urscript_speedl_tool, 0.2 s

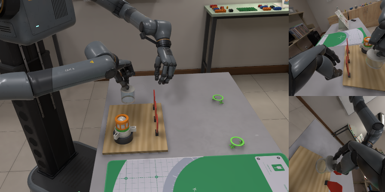R -87 510 865, 34 94 -1, 27 -9 96, 2, tips 16 33 123, 25 59 124, 6 44 67, -13 40 59. L 46 523 921, -27 94 -20, -48 5 88, 22, tips 17 -27 124, 25 -66 125, 6 -66 125, -13 -41 67. Camera 1426, -2 55 83, 100 4 0

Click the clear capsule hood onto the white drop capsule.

speedl(in_tool([-0.086, -0.181, -0.099, 0.03, 0.12, 0.00]), a=5) # right
rq_move(255) # right
set_thumb([0.000, 0.000, 0.000]) # right
set_index([0.000, 0.000, 0.000]) # right
set_middle([0.000, 0.000, 0.000]) # right
set_ring([0.000, 0.000, 0.000]) # right
speedl(in_tool([0.000, 0.000, 0.000, 0.00, 0.00, 0.00]), a=5) # left
rq_move(196) # left
set_thumb([0.000, 0.000, 0.000]) # left
set_index([0.000, 0.000, 0.000]) # left
set_middle([0.000, 0.000, 0.000]) # left
set_ring([0.000, 0.000, 0.000]) # left
